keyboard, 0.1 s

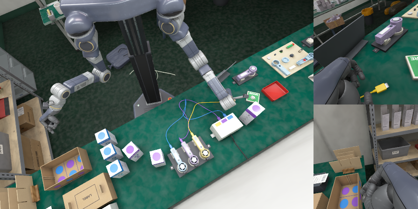R -667 805 256, 8 71 -70, -99 1 -10, 0, tips 21 44 80, 17 46 124, 7 44 74, -10 40 66, -22 39 60. L 381 1065 530, 37 93 2, 6 0 -100, 16, tips 17 -25 107, 17 -69 108, 6 -44 74, -10 -40 66, -22 -39 60. Base. Camera 1111, -11 90 43, 99 12 0

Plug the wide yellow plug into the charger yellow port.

L> d4 f5
